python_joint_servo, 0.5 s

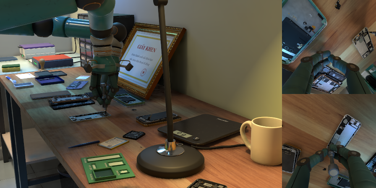R joints 125 54 -102 101 101 -67 -50, 506 -102 64, 1 0 -100, -50 87 0, 4, tips 0 -10 145, 12 9 146, -12 13 146. L joints 105 34 -73 58 -79 91 -91, 563 42 38, -28 -12 -95, -70 -65 29, 0, tips 0 6 145, 12 -4 146, -12 -3 146. Torso joints 381. Base. Camera 71 -1256 391, 43 87 -25, 90 -45 -2
right.servo_j([2.174, 0.944, -1.782, 1.771, 1.756, -1.176, -0.876])
right.gripper.move(0.004)
right.move_thumb(0.000, -0.010, 0.145)
right.move_index(0.012, 0.009, 0.146)
right.move_middle(-0.012, 0.013, 0.146)
left.servo_j([1.840, 0.586, -1.276, 1.020, -1.372, 1.588, -1.587])
left.gripper.move(0.000)
left.move_thumb(0.000, 0.006, 0.145)
left.move_index(0.012, -0.004, 0.146)
left.move_middle(-0.012, -0.003, 0.146)
torso.move(0.381)
base.move(0.000, 0.000, 0.000)

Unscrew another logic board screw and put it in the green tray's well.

right.servo_j([2.168, 0.941, -1.783, 1.768, 1.752, -1.172, -0.876])
right.gripper.move(0.000)
right.move_thumb(0.000, 0.011, 0.135)
right.move_index(0.012, -0.002, 0.141)
right.move_middle(-0.012, -0.009, 0.135)
left.servo_j([1.840, 0.584, -1.276, 1.018, -1.372, 1.589, -1.589])
left.move_thumb(0.000, 0.004, 0.144)
left.move_index(0.012, -0.002, 0.145)
left.move_middle(-0.012, -0.002, 0.146)
